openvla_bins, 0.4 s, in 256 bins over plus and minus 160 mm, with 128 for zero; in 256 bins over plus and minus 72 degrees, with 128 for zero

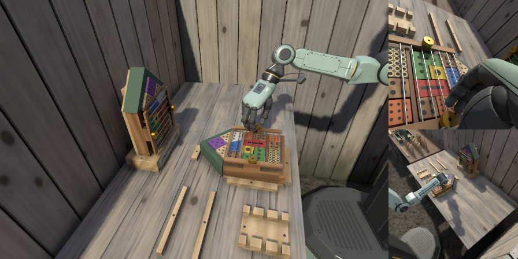R 247 -23 866, 11 79 60, -84 39 -37, 33, tips 19 30 149, 30 82 149, 9 83 150, -14 49 80. Base. Camera 637, -10 -80 -59

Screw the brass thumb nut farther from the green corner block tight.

128 130 130 121 78 91 51 128 134 128 128 124 128 128 123 128 128 128 128 128 128 128
